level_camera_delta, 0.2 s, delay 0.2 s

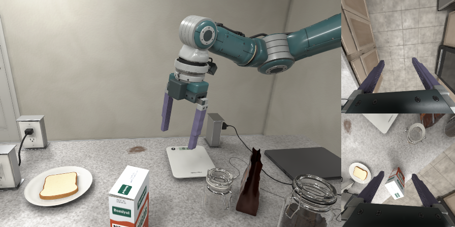R 28 237 487, -11 99 7, 69 12 -71, 80. L 121 249 -106, 0 100 0, 15 0 -99, 80. Camera 516, 2 36 93, 100 -4 0

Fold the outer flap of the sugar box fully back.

R443501452506465505500
